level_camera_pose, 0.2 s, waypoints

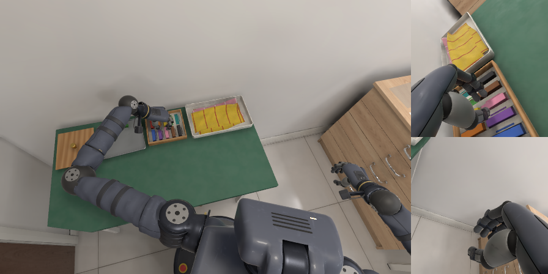R 552 813 268, 1 99 17, 5 -17 98, 25, tips 15 27 125, 21 67 125, 4 67 125, -12 67 121, -28 69 109. L -165 862 510, -1 100 3, -97 0 -26, 17, tips 15 -31 124, 24 -63 125, 6 -63 126, -10 -41 65, -21 -39 59. Base. Camera 924, 3 88 47, 100 -3 0
R638703317501599517505483598025t500500500i500500500m500500500r500500500l500500500 L459715377499600503403500474017t500500500i500500500m500500500r500500500l500500500 B500500500

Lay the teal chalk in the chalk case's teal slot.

Rt500499499 L455715378499600503406500467017m500499500l500501500
